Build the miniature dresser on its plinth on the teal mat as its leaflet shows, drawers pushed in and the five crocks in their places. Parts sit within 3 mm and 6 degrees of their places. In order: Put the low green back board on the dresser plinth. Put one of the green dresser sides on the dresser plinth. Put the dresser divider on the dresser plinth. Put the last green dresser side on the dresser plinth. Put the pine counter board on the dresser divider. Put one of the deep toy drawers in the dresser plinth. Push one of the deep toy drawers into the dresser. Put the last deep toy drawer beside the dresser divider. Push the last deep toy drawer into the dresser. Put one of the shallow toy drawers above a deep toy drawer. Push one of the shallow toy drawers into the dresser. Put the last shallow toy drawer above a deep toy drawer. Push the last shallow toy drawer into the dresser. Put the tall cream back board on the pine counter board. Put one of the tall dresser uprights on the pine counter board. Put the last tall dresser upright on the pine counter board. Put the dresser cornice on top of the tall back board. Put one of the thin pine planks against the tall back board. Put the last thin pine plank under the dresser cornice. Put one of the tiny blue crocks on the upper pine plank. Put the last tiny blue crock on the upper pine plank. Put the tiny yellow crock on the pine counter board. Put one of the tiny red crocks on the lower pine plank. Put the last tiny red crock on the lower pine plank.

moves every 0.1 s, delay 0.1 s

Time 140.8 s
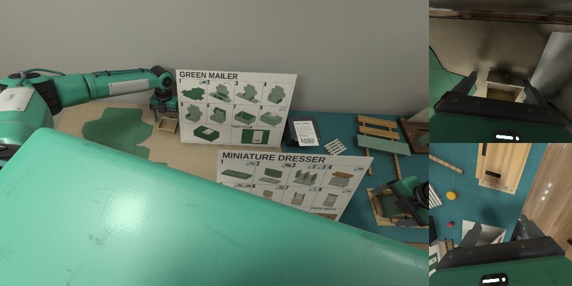C563 R626656277500600500537500407090e655559199 L444686373495596473598500481104e384594331

hold
L499499499500500500460
L499499499500500500460
L500499499500500500460
L500499499500500500460
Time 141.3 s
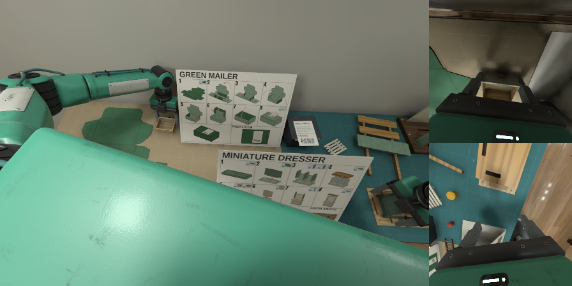C563 R626656277500600500537500407090e655559199 L444686373495596473598500481076e384594331

L500499499500500500490
L499499499500500500490
R500495499 L498494499500500500490
R500487499 L496486498
R500478498 L494475495
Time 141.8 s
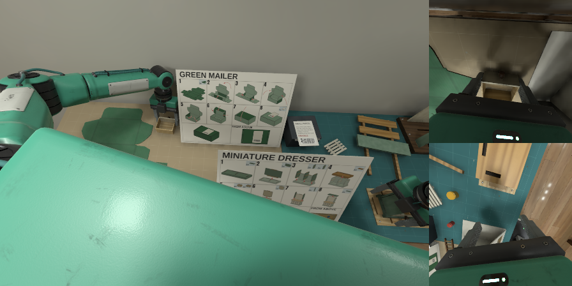C563 R626655277500600500537500407090e655558198 L444684373494596473598500481076e382592331

R501470498 L490464493500501500500
R501471499 L491455493500505500500
R501478499 L495446495499511500500
R501487499 L499440497499515500500
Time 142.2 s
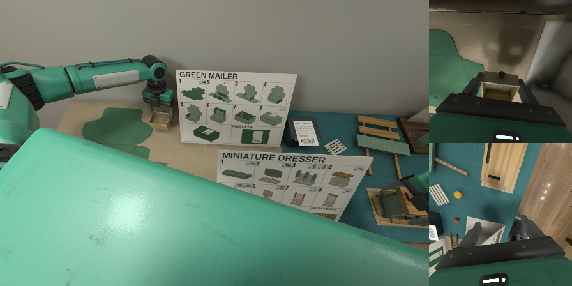C563 R627643277500600501537501407090e654555194 L441667371493596474597500475076e375584329

R501494499 L501437498499517500500e494476504
L501436498499519500500e496476505
R499499499 L501436499500521500500e499478506
L500436499500522500500e500479506
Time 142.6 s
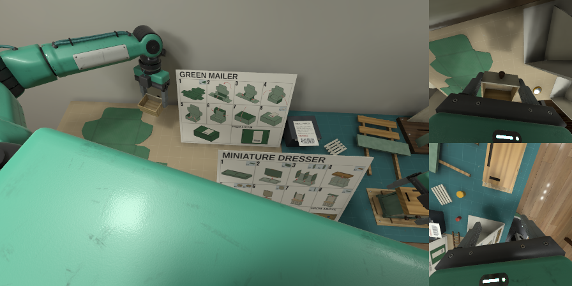C563 R627641277500600500537500407090e654555193 L440640370486596476587500450076e372573330

L500436499499522500500e502479507
L501436498499523500500e503473508
L501436499500524500500e503462508
Re501500501 L501436499500525501500e503453507
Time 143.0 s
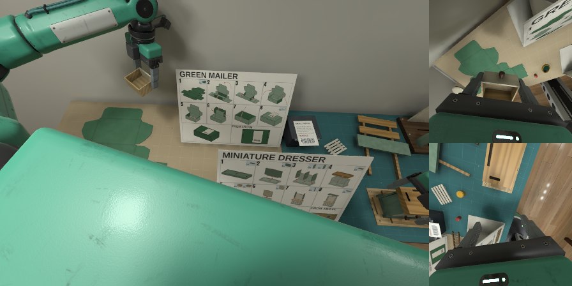C563 R627641277500600500537500407090e654555193 L441611370479596483564500423076e372560332

Re499501502 L501436499500526500500e504450504
L501436499500526500500e505449501
L500436500500526500500e504450497
L504438498500528500500e507448495
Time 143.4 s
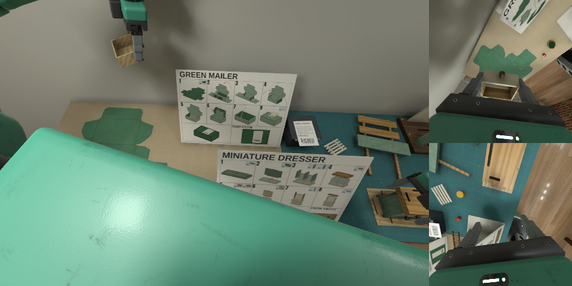C563 R627641277500600500537500407090e654555193 L441583370474596492529500404076e373538332

L511440494500531500500e510446493
L521446488500534500500e514446492
L533458480500535500500e519446491
L543472474501535500500e525450493
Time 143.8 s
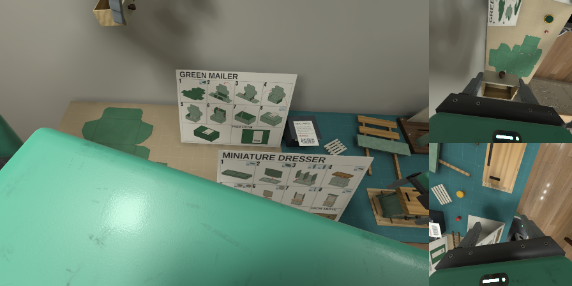C563 R627641277500600500537500407090e654555193 L449559367473596505480500402076e379514328

L550485470501532500500e528464500
L553494468500530499500e532477508
L553499467499529499500e535484512
L554500467499529499500e538485514
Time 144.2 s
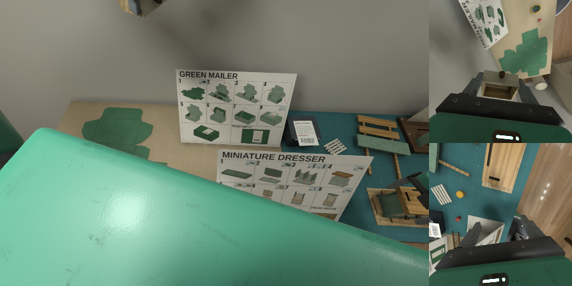C563 R627641277500600500537500407090e654555193 L471553354478596518436500423076e392501330

L554500466500529499500e541487514
L555500465500528499500e544488512
L555500465500528499500e547490511
L555499466499528499500e548492510
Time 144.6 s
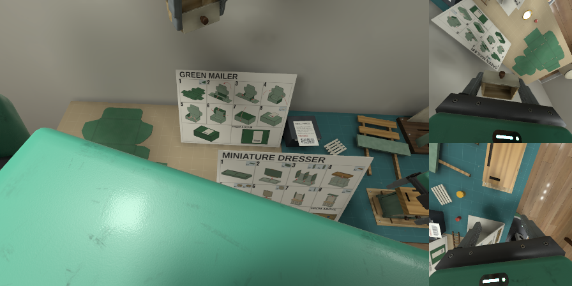C563 R627641277500600500537500407090e654555193 L495553339488596525410500457076e412494335

L555499466499527499500e550494508
L554503466500527499500e552504512
L553508466500528499500e553510513
L549517469499529499500e549513512
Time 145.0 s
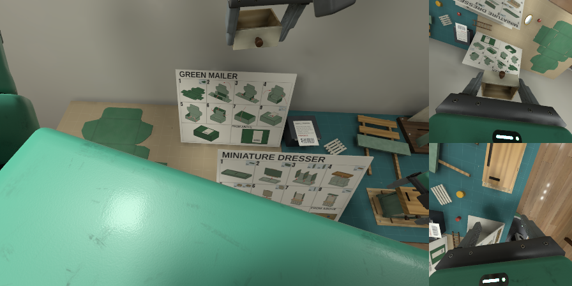C563 R627641277500600500537500407090e653555193 L519554325498596528400499499076e434494339

L541529473499529498500e541519512
L530543480499527498500e532526515
L519554487499525499500e524533518
L511560492500523499500e518538519
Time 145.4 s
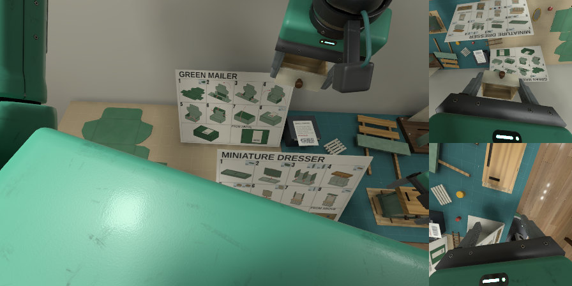C563 R627641277500600500537500407090e653555193 L535570314510596525408499540076e449503344

L507563495500521498500e514540517
L505561496499518498500e511539515
L504557496499516499500
L503548496500513500500
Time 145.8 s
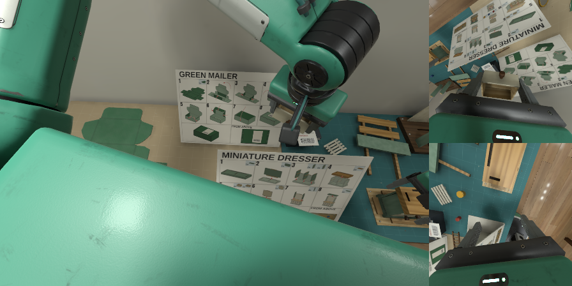C563 R627641277500600500537500407090e653555193 L539597312518596520425500566076e455519351

L502534497500509499500
L500519498500505499500
L498507498
hold
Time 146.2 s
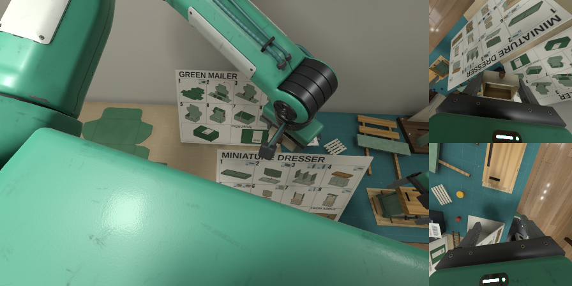C563 R627641277500600500537500407090e653555193 L540610311521596518434500575076e457526352

L499499499
hold
B500499501
B499496502
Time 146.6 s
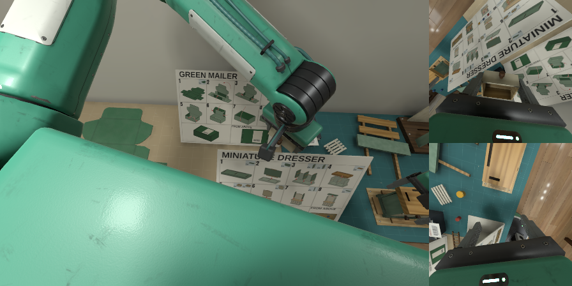C563 R627641277500600500537500407090e653555193 L540610311521596518434500575076e457526352

B497491505
B495485508
B493480511
B491476513
